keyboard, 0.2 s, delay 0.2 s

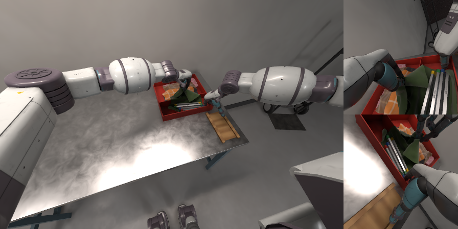R 268 621 481, 32 93 -19, -54 34 77, 85, tips 22 -14 152, 21 129 153, 8 55 93. L 92 559 622, 13 98 15, -61 20 -77, 0, tips 20 -48 151, 25 -66 153, 8 -56 79. Base. Head -14 54. Camera 672, 0 81 58, 100 0 0

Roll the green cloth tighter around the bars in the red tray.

R> a2 x1
